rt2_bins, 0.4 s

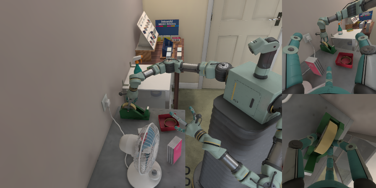R 561 -583 119, 20 -19 -96, -61 -79 3, 38, tips 0 -45 150, 12 12 148, -13 12 148. L 435 -135 290, 5 -100 0, -96 -5 27, 142, tips 0 82 146, 71 -41 147, -71 -41 147. Base. Camera 947 504 1107, -32 -72 -62, -88 46 -8

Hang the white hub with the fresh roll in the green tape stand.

0 128 128 128 128 128 128 165 128 123 126 133 127 128 123 128 128 128 128 128 128 128 128 0 128 128 128 128 128 128 128 128 128 128 128 128
